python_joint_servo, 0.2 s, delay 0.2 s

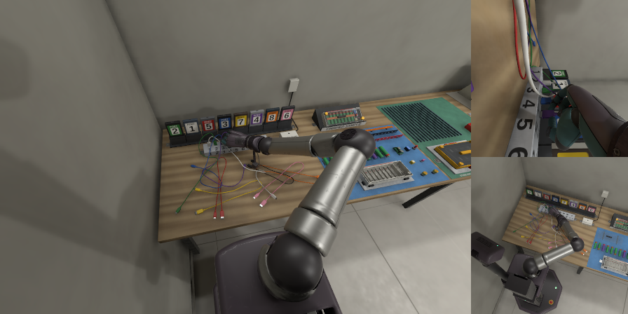R joints 48 80 50 90 70 28 153, 673 47 51, 81 20 -55, -2 95 31, 1, tips 10 36 105, 18 58 109, 7 46 63, -10 44 55, -22 42 51. Torso joints 684. Base. Camera 14 138 763, 60 -12 -79, -19 -98 0
arm.servo_j([0.835, 1.389, 0.872, 1.571, 1.219, 0.489, 2.672])
arm.gripper.move(0.001)
arm.move_thumb(0.010, 0.036, 0.105)
arm.move_index(0.018, 0.058, 0.109)
arm.move_middle(0.007, 0.046, 0.063)
arm.move_ring(-0.010, 0.044, 0.055)
arm.move_little(-0.022, 0.042, 0.051)
torso.move(0.684)
base.move(0.000, 0.000, 0.000)

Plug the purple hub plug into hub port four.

arm.servo_j([0.797, 1.378, 0.803, 1.526, 1.162, 0.572, 2.795])
arm.gripper.move(0.000)
arm.move_thumb(0.020, 0.057, 0.092)
arm.move_index(0.023, 0.035, 0.092)
arm.move_ring(-0.010, 0.043, 0.056)
arm.move_little(-0.022, 0.041, 0.051)
